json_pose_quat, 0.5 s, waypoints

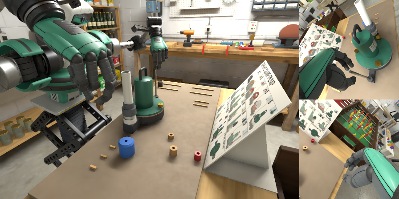R 540 -354 1125, 0 0 -100, 100 8 0, 16, tips 15 32 124, 24 63 125, 6 62 125, -10 40 66, -22 39 59. L 438 181 1039, 0 0 -100, -57 82 0, 23, tips 14 -26 124, 24 -65 126, 6 -64 125, -10 -40 65, -22 -40 58. Base. Camera 757 -577 1254, -38 81 -43, 91 42 -3
{"right": {"position": [0.540, -0.354, 1.125], "rotation": [0.001, 0.680, 0.734, 0.001], "gripper": 0.016, "thumb": [0.015, 0.032, 0.124], "index": [0.024, 0.063, 0.125], "middle": [0.006, 0.062, 0.125], "ring": [-0.010, 0.040, 0.066], "little": [-0.022, 0.039, 0.059]}, "left": {"position": [0.438, 0.181, 1.039], "rotation": [0.001, -0.298, 0.954, 0.001], "gripper": 0.023, "thumb": [0.014, -0.026, 0.124], "index": [0.024, -0.065, 0.126], "middle": [0.006, -0.064, 0.125], "ring": [-0.010, -0.040, 0.065], "little": [-0.022, -0.040, 0.058]}, "base": [0.000, 0.000, 0.000]}

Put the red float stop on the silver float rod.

{"right": {"position": [0.545, -0.346, 1.128], "rotation": [-0.007, 0.714, 0.700, 0.011], "gripper": 0.034, "thumb": [0.015, 0.022, 0.124], "index": [0.024, 0.072, 0.125], "middle": [0.006, 0.072, 0.125], "little": [-0.021, 0.040, 0.058]}, "left": {"position": [0.438, 0.182, 1.057], "thumb": [0.015, -0.028, 0.124], "index": [0.023, -0.065, 0.125], "middle": [0.006, -0.066, 0.125], "little": [-0.022, -0.040, 0.059]}, "base": [0.000, 0.000, 0.001]}
